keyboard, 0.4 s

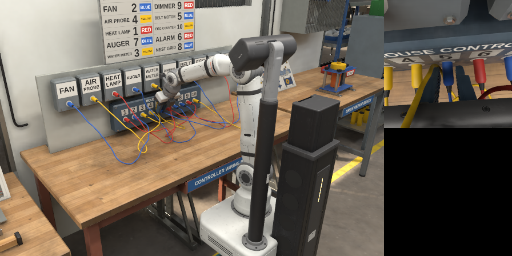R -146 568 1517, -36 83 43, 76 0 65, 22. Base. Camera 661, 0 40 92, 100 -1 0

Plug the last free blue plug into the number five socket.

> d7 r11 s7 z8
